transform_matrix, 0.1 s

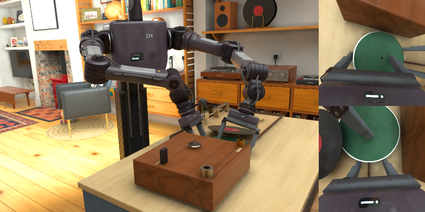R 512 82 783, 37 24 -90, 55 -84 0, 66. L 622 158 797, 8 -48 -88, -81 -54 22, 110. Base. Camera 1414 -478 1202, -89 38 -24, 41 91 -5
right matrix: 0.752 0.548 0.365 0.512 0.493 -0.836 0.239 0.082 0.437 0.001 -0.900 0.783; gripper: 0.066
left matrix: 0.579 -0.812 0.077 0.622 -0.694 -0.539 -0.477 0.158 0.429 0.223 -0.875 0.797; gripper: 0.110
base: 0.000 0.000 0.000

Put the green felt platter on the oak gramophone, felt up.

right matrix: 0.747 0.548 0.377 0.516 0.489 -0.837 0.248 0.086 0.451 -0.001 -0.893 0.789
left matrix: 0.577 -0.814 0.059 0.616 -0.695 -0.528 -0.487 0.152 0.428 0.240 -0.871 0.800
